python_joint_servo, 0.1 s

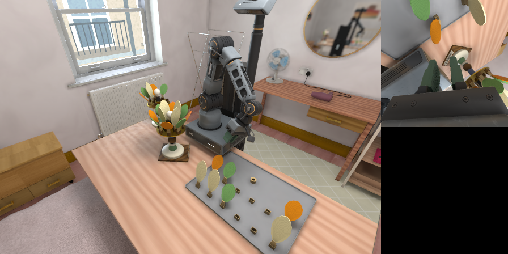R joints -74 5 130 -28 62 15, 214 251 1024, 34 -33 -88, 90 -16 41, 22. Torso joints 533. Base. Camera 859 657 1573, -58 -61 -54, -72 70 -1
arm.servo_j([-1.292, 0.093, 2.275, -0.493, 1.078, 0.263])
arm.gripper.move(0.022)
torso.move(0.533)
base.move(0.000, 0.000, 0.000)

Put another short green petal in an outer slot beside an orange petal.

arm.servo_j([-1.397, 0.275, 2.228, -0.655, 1.005, 0.459])
